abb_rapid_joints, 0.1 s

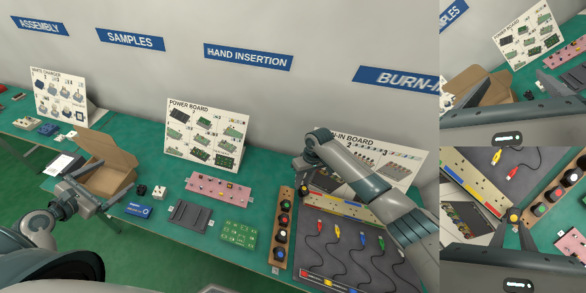R joints 48 23 -58 75 49 -96 10, 642 -198 97, -6 -8 -99, -51 86 -4, 31. L joints -22 5 51 128 66 -65 113, 404 489 239, 91 -7 -42, -24 -90 -37, 128. Torso joints 945. Base. Camera 129 22 839, 63 18 -75, 27 -96 0
T_ROB_R: MoveAbsJ [48.3,22.6,-58.2,74.7,49.0,-96.2,9.9], vmax, fine, tool0;
T_ROB_R: g_MoveTo 31.4;
T_ROB_L: MoveAbsJ [-22.5,4.7,51.4,128.0,65.9,-64.9,112.9], vmax, fine, tool0;
T_ROB_L: g_MoveTo 128.0;
Set_torso [944.8];
Set_base [0.0,0.0,0.0];

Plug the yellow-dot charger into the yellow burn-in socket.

T_ROB_R: MoveAbsJ [48.1,30.6,-64.0,85.3,48.7,-89.2,-10.7], vmax, fine, tool0;
T_ROB_R: g_MoveTo 0.0;
T_ROB_L: MoveAbsJ [-22.4,4.7,51.4,128.0,65.8,-64.9,112.9], vmax, fine, tool0;
Set_base [0.0,0.1,0.0];
